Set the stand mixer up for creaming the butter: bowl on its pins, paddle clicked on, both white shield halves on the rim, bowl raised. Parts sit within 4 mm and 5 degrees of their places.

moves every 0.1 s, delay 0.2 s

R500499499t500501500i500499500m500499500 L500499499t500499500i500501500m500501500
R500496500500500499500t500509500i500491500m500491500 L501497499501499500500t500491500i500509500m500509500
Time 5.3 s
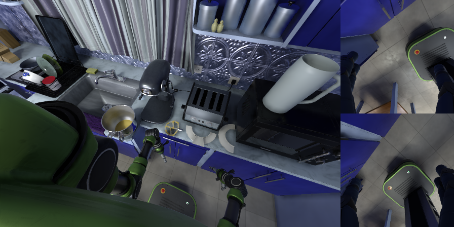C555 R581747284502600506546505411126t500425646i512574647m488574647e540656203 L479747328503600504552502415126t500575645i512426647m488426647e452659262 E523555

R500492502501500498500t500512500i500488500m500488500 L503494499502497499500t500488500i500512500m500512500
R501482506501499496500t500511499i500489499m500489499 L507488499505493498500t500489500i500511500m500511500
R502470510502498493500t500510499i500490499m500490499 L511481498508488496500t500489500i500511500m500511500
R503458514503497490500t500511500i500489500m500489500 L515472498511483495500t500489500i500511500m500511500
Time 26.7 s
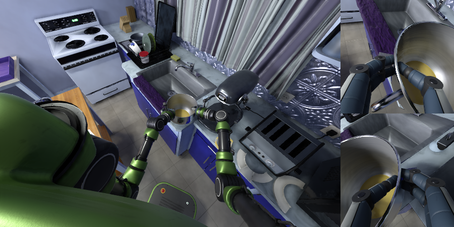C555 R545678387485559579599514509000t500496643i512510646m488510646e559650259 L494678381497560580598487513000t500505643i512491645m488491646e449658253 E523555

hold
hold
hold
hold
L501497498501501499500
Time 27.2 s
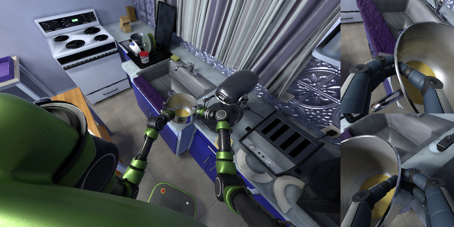C555 R545677387485559579599514509000t500496643i512510646m488510646e559650259 L494677381497560580598487513000t500505643i512491645m488491646e449658253 E523555

R500497497t500527481i500473485
L501497498
hold
hold
R502495495 L503494497501502500500
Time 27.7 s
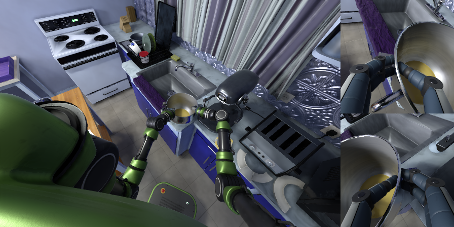C555 R545677387485559579599514509000t500496643i512510646m488510646e559650259 L494677382498560580598486513000t500505643i512491645m488491646e449658253 E523555

R505491491501502501500 L506490497501504500500
R511485484501506501500 L512484498501508500500
R517480477501511500500 L518479498501512500500
R523478470500515500500 L524477498500516500500
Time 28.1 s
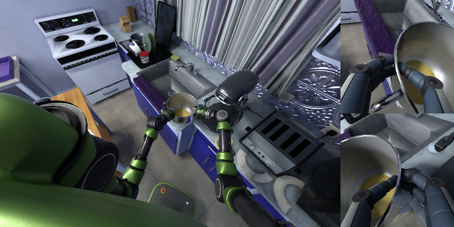C555 R546676386486559579599514508000t500496643i512510646m488510646e560650258 L495676381499559581598486511000t500505643i512491645m488491646e449658253 E523555

R527478465500518500500 L530478498500519499500
R529482461501521501500 L534482498501521499500
R530486459501522500500 L537486499501522499500
R529489459501522500500 L539489499501523499500
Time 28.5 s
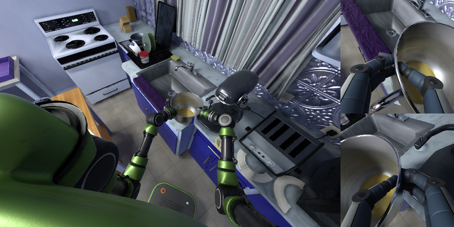C555 R554670378498559580599513492000t500496643i512510646m488510646e559654249 L502670381512559580599487495000t500505643i512491645m488491646e450658257 E523555

R528491459501522500500 L540491499501524499500
R527493460501523500500t500527482i500472484m500473485 L541493499501524499500
R526495461501523501500 L542494499501524500500
R525496462501523500500 L544495498501523500500
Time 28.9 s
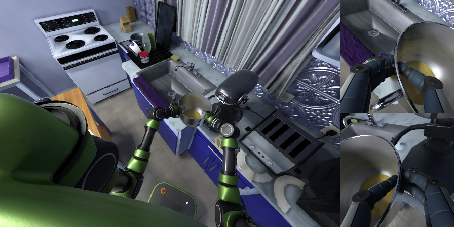C555 R563667366518559579594513469000t500496643i512510646m488510646e557657235 L515667382531559575595486472000t500505643i512491645m488491646e453658264 E523555

R524496463501523500500 L545496498500523499500
R522497464501522500500 L546497497500523499500
R521497465501522500500 L546497497500523499500
R520498468501521500500 L545497497500522499500
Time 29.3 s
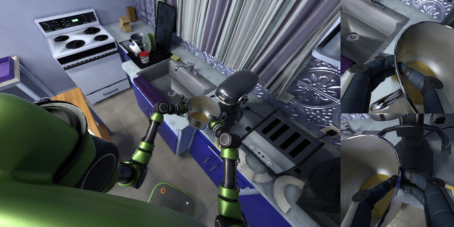C555 R572667355536559572584514447000t500496643i512510646m488510646e555658223 L528667382548559566585487450000t500505643i512491645m488491646e457658274 E523555

R517497472502519500500 L542498496500520499500
R513498478502515500500 L533498496500516499500
R509497484501511500500 L524498496500512499500
R504498490 L514498497
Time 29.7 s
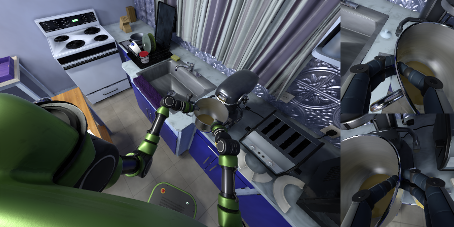C555 R579667345551559563570514430000t500496643i512510646m488510646e553658215 L542667381561558553572487432000t500505643i512491645m488491646e461655285 E523555

hold
hold
hold
R498497499501500500500 Lt500472480i500526486
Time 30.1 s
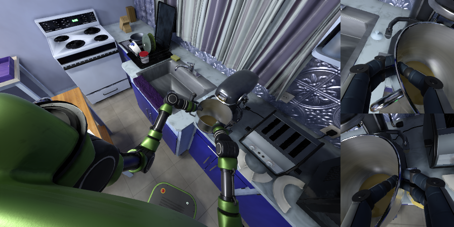C555 R581667342556559559564514425000t500496643i512510646m488509646e553658212 L547666381566558548566487426000t500505643i512491645m488491646e464654289 E523555

hold
hold
hold
R501498502 L502498500
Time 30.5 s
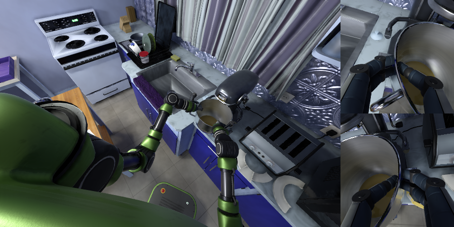C555 R581667342556559558564514424000t500496643i512510646m488509646e553658212 L547666381566558548566486426000t500505643i512491645m488491646e464654290 E523555

R505498505 L505499503
R511498510 L512499508
R516498515501500499500 L517499513
R521498519 L522500518
R523498522 L524499520
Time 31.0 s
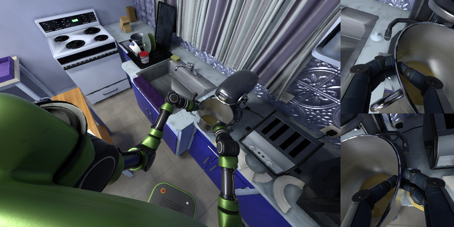C555 R583667344556558558564514424000t500496643i512510646m488510646e553658214 L550667383566558548566486426000t500505643i512491645m488491646e465653291 E523555

R525498523 L525499521500500499500
R525498523t500526482i500471483 L525499521
R525498522 L525499520
R524497522501499499500 L525499520
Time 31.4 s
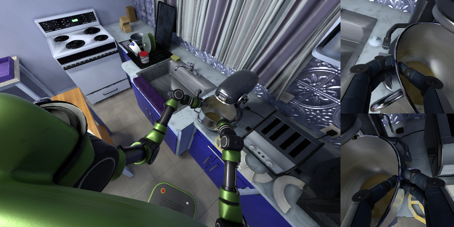C555 R590667350557558558563514424000t500496643i512510646m488509646e554658221 L557667389566558548566486426000t500505643i512491645m488491646e469650298 E523555

R522497520 L523499519
R520498518 L521499517500500499500
R517498515 L518499514
R514497512 L515499510
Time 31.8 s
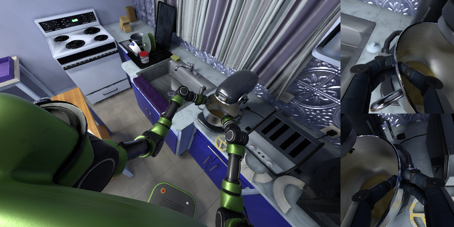C555 R598667357557558559564514424000t500496643i512510646m488509646e556658228 L565667396566558548566486426000t500505643i512491645m488491646e475645305 E523555

R510497508 L511498507
R506497506 L507498504
R503498503
hold
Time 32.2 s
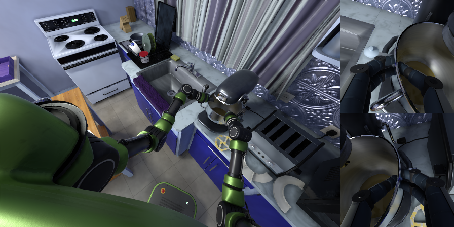C555 R603667361557558559564514424000t500496643i512510646m488509646e558657233 L569667400566557548566486426000t500505643i512491645m488491646e478641310 E523555

hold
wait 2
R498498500500500500500 L499500498
R498500500 L499502499
R497502500500500499500 L499504499
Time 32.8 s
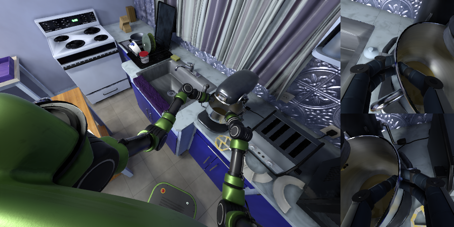C555 R603667362557558559564514424000t500496643i512510646m488509646e558657234 L570667401566557548566486426000t500505643i512491645m488491646e479641311 E523555

R497504500 L499505499499501499500
R497505500 L498506498
R497505500t500526483 L498506498
R498505500500499500500 L498507498
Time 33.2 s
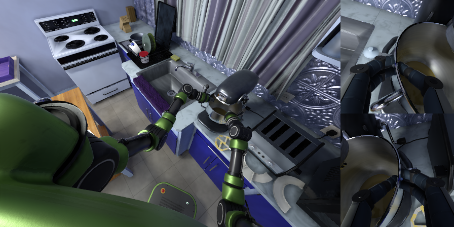C555 R603668362558558558563513424000t500496643i512510646m488509646e558657235 L570669401567557548566486426000t500505643i512491645m488491646e479640311 E523555

R498505499 L499507498
R498506499 L499507498
R498506499 L499507498
R498506499 L499507497
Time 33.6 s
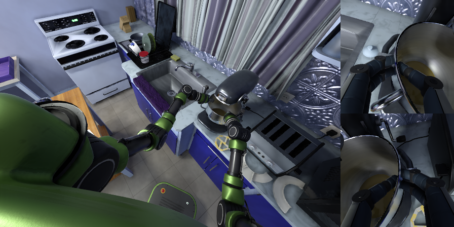C555 R603671362558558558564513424000t500496643i512510646m488509646e558657234 L570671401567557547565485426000t500505643i512491645m488491646e479640312 E523555

R498506499 L498507497
R498504499 L498505497
hold
hold
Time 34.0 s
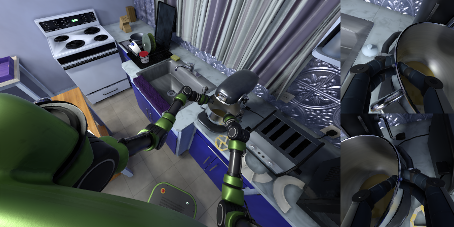C555 R603673362558558558564513424000t500496643i512510646m488509645e558657234 L570674401567557547565485426000t500505643i512491645m488491646e479640312 E523555

hold
R498500500t500524485i500472484m500475486 Lt500474483i500525486m500527486
R498501500500500500500t500512493i500486493m500487494 L499503498t500486493i500513494m500513494
Rt500499500i500500501m500500501 Lt500501500i500500501m500500501
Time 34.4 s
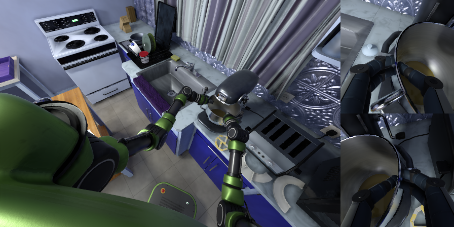C555 R604674362558558558564513424000t500496643i512510646m488509645e558657234 L570674401567557547565485425000t500505643i512491645m488491646e479640312 E523555

Rt500499500i500501500m500502500 Lt500501500i500498500m500499500
Rt500498500i500502500m500503500 Lt500503500i500498500m500498500
R499501500t500497500i500503499m500503499 Lt500503499i500497499m500497499
Rt500488501i500508500m500508500 Lt500511501i500491500m500492500
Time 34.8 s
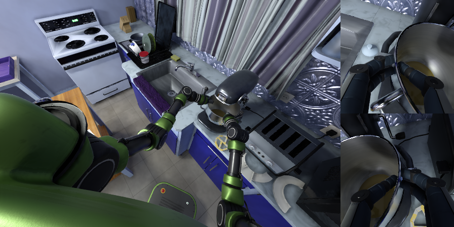C555 R604674363558557558563513424001t500494644i512512647m488511646e558657235 L571674402568557547565485425001t500507644i512489646m488489647e480640313 E523555

Rt500487501i500511500m500511500 Lt500512501i500489500m500489500
Rt500489501i500508500m500512501 Lt500510501i500493500m500493500
Ri500502500m500511501 Li500498501m500495501
Rm500509501 Lt500503501
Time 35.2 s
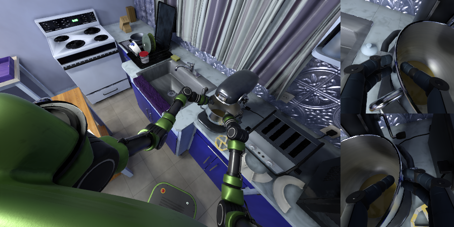C555 R603674363558558558564513424017t500484645i512519646m488517645e558657235 L571675401567557547565485425017t500516645i512482646m488483646e480640312 E523555

R500499499m500507501 Lm500500501
R499496498t500499500 L499498499m500501500
R495490494m500504502 L499497499
R490482488 L499496499
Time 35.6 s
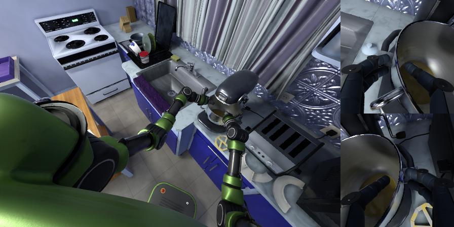C555 R603674363558558558564513424028t500479645i512522646m488525646e558657235 L571675401567557547565485426026t500522646i512479647m488478647e480640312 E523555

R482475477m500495500 L498494497
R474470464m500492499 L496492496
R471472455498498498500 L493490494
R471480451495494495500m500496500 L491487493
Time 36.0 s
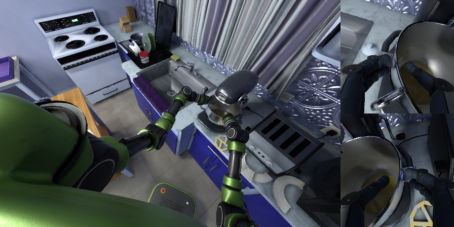C555 R601670360558558558564513424030t500478645i512522646m488528647e557658232 L570674401567557547565485426026t500522646i512479647m488479647e479640312 E523555

R477492457491487491500 L488486492
R484505468486480486500 L485484492
R491515479483473482500 L481485491
R495522487482468480500 L477484490
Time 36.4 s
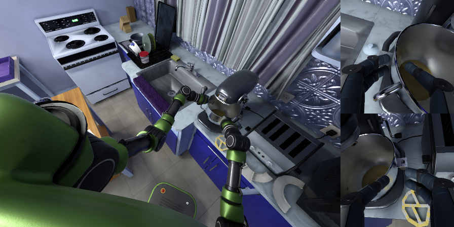C555 R592663346557558558568507427026t500478645i512522646m488521647e554658220 L568671400567557547565485426026t500522646i512479647m488479647e478642310 E523555

R497526491482464479500 L473485489
R499527492482462478500 L470486489500499501500
R500527492483460477500 L468489489
R501527491485458477500 L468492489500498501500
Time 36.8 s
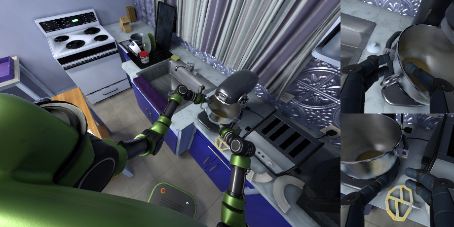C555 R590669341550558564585480452026t500478645i512522646m488521647e553658217 L562666397567557547565485426026t500522646i512479647m488479647e474645307 E523555

R502527491486457477500 L468496490500498501500
R503526491487456477500 L470499491500497501500
R504525491488455477500 L472503492500497502500
R505525490488455477500 L473507493500496502500
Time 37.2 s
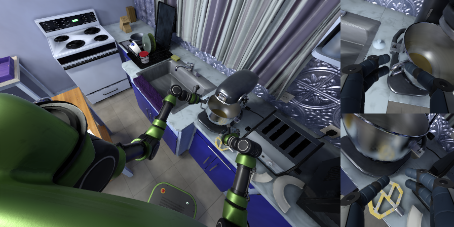C555 R590678339534559573588453497026t500478645i512522646m488521647e554658220 L552664394566558548566485427026t500522646i512479647m488479647e469649302 E523555

R506523489489454476500 L475509493500495503500
R507522489490454476500 L475512493499494503500
R507519489491454476500 L477513493499494503500
R508517489491455477500 L477515493499494503500
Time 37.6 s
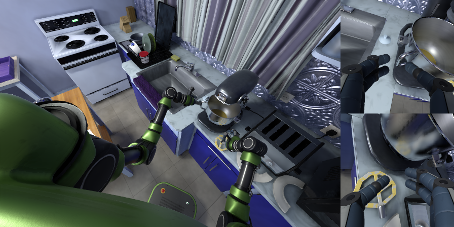C555 R591686336513563577564436541026t500478645i512522646m488521647e557658225 L543665392563559550570487429026t500522646i512479647m488479647e465651297 E523555

R508514489492456478500 L477515493500493503500
R508512490492456479500 L477515493500493504500
R508510490493457479500 L477514493500493504500
R508509490493457479500 L477514493499493504500
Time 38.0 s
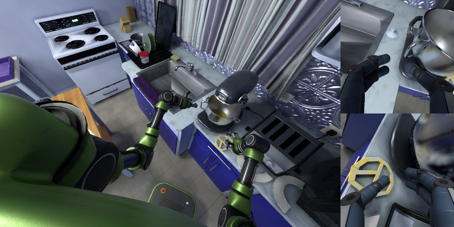C555 R593692333493569572519430569026t500478645i512522646m488521647e560658230 L536670390557562554574488434026t500522646i512479647m488479647e462654292 E523555

R508507490494457480500 L477514493499493503500
R508506490494457480500 L477514493499493503500
R509504491494457480500 L477515492499493503500
R509503491494457480500 L477514492499493504500
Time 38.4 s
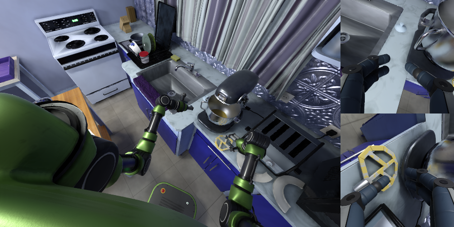C555 R596695330478577560471436571026t500478645i512522646m488521647e562657234 L529675389551564558580491440026t500522646i512479647m488479647e460655286 E523555

R510502491495456480500 L477514492499493504500
R510501490495456481500 L477513492500493504500
R510500491496456481500 L477514491499493503500
R510499491496456481500 L476514492499493503500
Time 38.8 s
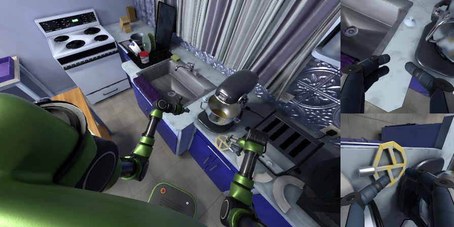C555 R598697327471585543430450551026t500478645i512522646m488521647e563657237 L522679387544567560584494446026t500522646i512479647m488479647e458657280 E523555

R509499492496456481500 L477513492499493503500
R509499492496456481500 L478512493499494504500
R509499492496456480500 L481511492499494503500
R509499492497456480500 L483509493500495503500
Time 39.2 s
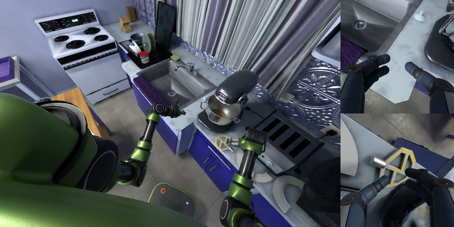C555 R602697325472593526406468513026t500478645i512522646m488521647e562657237 L514684384537569563588496453026t500522646i512479647m488479647e456658275 E523555

R508499493497458481500 L485509494500496502500
R507499494497461482500 L488507495500496502500
R506499495498468485500 L491505496
R504499496498476488500 L494503497
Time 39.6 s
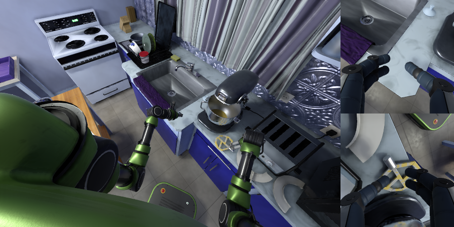C555 R605697322484598511406488469026t500478645i512522646m488521647e561657234 L509687382531570564591499458026t500522646i512479647m488479647e454658271 E523555

R503499497499484492500 L496502498500499501500
hold
hold
hold
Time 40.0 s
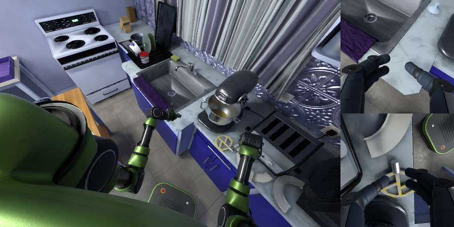C555 R607697321496600505419500442026t500478645i512522646m488521647e559658231 L507689382529571565592499460026t500522646i512479647m488479647e454658269 E523555

L499499499
hold
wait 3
R499500500 L499500499
hold
